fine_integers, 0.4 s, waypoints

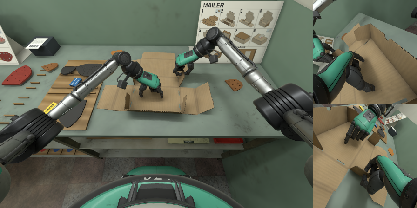R 591 -129 40, 3 -1 -100, 4 100 -1, 0, tips 18 37 106, 19 52 108, 6 44 69, -9 40 60, -21 40 54. L 474 22 15, 0 -1 -100, 7 100 -1, 60, tips 16 6 124, 15 -95 126, 6 -44 71, -10 -40 63, -22 -40 57. Base. Head 0 50. Camera 119 1 479, 55 0 -83, 0 -100 0
59092,-12882,4036,693,31126,-99,0,1775,3697,10611,1941,5157,10798,611,4436,6908,-939,4019,6030,-2099,3978,5449,47414,2196,1549,1044,31344,-190,6034,1551,570,12371,1496,-9542,12557,630,-4385,7122,-951,-4044,6340,-2155,-3974,5731,0,0,0,0,8776

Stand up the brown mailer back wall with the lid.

56606,-12947,5440,734,28860,-147,0,1950,5410,9418,2306,3390,9401,612,4441,6555,-998,4066,5753,-2100,4039,5220,47388,2384,-195,1029,31433,8,4554,1467,76,12470,1491,-9351,12578,632,-4387,7075,-951,-4043,6233,-2118,-3979,5671,1,5,2,-11,8774
